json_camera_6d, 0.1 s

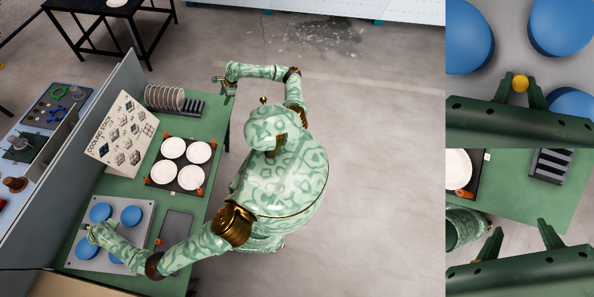R 6 -287 1198, -24 44 86, -30 -88 37, 63. L -547 403 1023, -29 32 90, 46 -78 43, 28. Base. Camera 1127, -2 -49 -87
{"right": {"position": [0.006, -0.287, 1.198], "rotation": [-0.923, 0.165, -0.347, -0.297, -0.880, 0.371], "gripper": 0.063}, "left": {"position": [-0.547, 0.403, 1.023], "rotation": [-0.839, -0.539, -0.073, 0.462, -0.778, 0.425], "gripper": 0.028}, "base": [0.000, 0.000, 0.000]}

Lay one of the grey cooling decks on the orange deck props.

{"right": {"position": [0.006, -0.287, 1.198], "rotation": [-0.923, 0.165, -0.347, -0.297, -0.880, 0.370], "gripper": 0.063}, "left": {"position": [-0.547, 0.402, 1.023], "rotation": [-0.838, -0.540, -0.080, 0.462, -0.780, 0.422], "gripper": 0.000}, "base": [0.000, 0.000, 0.000]}
